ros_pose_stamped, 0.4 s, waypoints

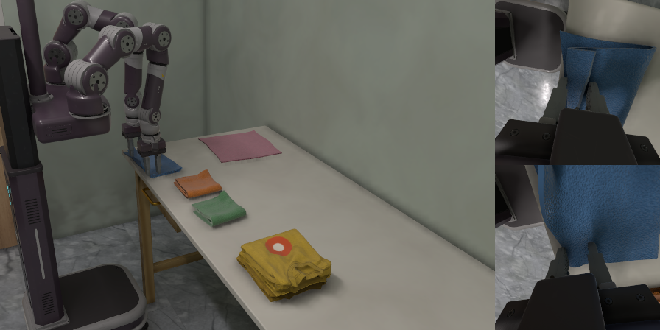R 290 -96 798, 1 0 -100, 100 0 1, 31. L 285 78 807, 0 0 -100, 100 0 0, 31. Base. Camera -296 -1791 1648, 46 78 -42, 87 -50 3
right_pose: {position: {x: 0.2900, y: -0.0957, z: 0.7980}, orientation: {x: 0.707, y: 0.708, z: 0.003, w: 0.002}}
right_gripper: {position: 0.0307}
left_pose: {position: {x: 0.2854, y: 0.0784, z: 0.8071}, orientation: {x: -0.708, y: -0.706, z: 0.001, w: 0.002}}
left_gripper: {position: 0.0305}
base: {forward: 0.0000, left: 0.0000, turn_left: 0.000}

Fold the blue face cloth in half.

right_pose: {position: {x: 0.2968, y: -0.0964, z: 0.7951}, orientation: {x: 0.707, y: 0.708, z: 0.002, w: 0.002}}
right_gripper: {position: 0.0136}
left_pose: {position: {x: 0.2852, y: 0.0776, z: 0.8066}, orientation: {x: -0.708, y: -0.706, z: 0.002, w: 0.002}}
left_gripper: {position: 0.0175}
base: {forward: 0.0001, left: 0.0001, turn_left: 0.000}
